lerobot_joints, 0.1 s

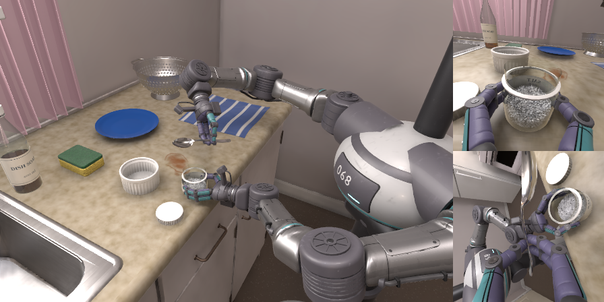R joints 90 69 104 89 -39 -84 97, 334 -209 119, -4 82 -58, 28 -55 -79, 0, tips 0 -6 95, 8 2 95, -8 4 95. L joints 82 -3 72 90 -12 48 16, 379 -186 24, 69 -71 -15, -72 -69 0, 51, tips 0 32 95, 8 -30 96, -8 -30 96. Torso joints 290. Camera 482 349 485, -26 -79 -56, -96 29 4
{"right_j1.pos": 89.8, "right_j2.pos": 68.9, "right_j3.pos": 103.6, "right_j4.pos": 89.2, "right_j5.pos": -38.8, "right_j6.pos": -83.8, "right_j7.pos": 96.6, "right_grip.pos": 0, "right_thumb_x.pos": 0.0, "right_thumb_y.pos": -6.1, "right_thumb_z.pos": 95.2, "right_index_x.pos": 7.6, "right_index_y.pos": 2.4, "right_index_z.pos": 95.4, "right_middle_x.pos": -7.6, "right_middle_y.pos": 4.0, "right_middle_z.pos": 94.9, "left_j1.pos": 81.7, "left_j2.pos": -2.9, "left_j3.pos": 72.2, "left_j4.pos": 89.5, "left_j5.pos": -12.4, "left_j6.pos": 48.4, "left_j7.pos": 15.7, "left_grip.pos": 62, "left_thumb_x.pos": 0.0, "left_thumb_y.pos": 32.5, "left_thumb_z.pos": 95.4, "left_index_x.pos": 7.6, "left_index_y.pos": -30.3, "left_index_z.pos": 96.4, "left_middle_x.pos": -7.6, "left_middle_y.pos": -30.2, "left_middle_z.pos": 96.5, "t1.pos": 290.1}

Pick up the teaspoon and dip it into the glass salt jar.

{"right_j1.pos": 88.6, "right_j2.pos": 69.6, "right_j3.pos": 103.9, "right_j4.pos": 89.6, "right_j5.pos": -35.4, "right_j6.pos": -82.2, "right_j7.pos": 107.5, "right_grip.pos": 0, "right_thumb_x.pos": 0.0, "right_thumb_y.pos": 3.5, "right_thumb_z.pos": 90.7, "right_index_x.pos": 7.6, "right_index_y.pos": -6.9, "right_index_z.pos": 90.0, "right_middle_x.pos": -7.6, "right_middle_y.pos": -2.8, "right_middle_z.pos": 91.8, "left_j1.pos": 81.7, "left_j2.pos": -2.9, "left_j3.pos": 72.2, "left_j4.pos": 89.5, "left_j5.pos": -12.4, "left_j6.pos": 48.4, "left_j7.pos": 15.7, "left_grip.pos": 44, "left_thumb_x.pos": 0.0, "left_thumb_y.pos": -6.4, "left_thumb_z.pos": 80.5, "left_index_x.pos": 7.6, "left_index_y.pos": 2.3, "left_index_z.pos": 87.0, "left_middle_x.pos": -7.6, "left_middle_y.pos": 2.4, "left_middle_z.pos": 87.0, "t1.pos": 290.3}
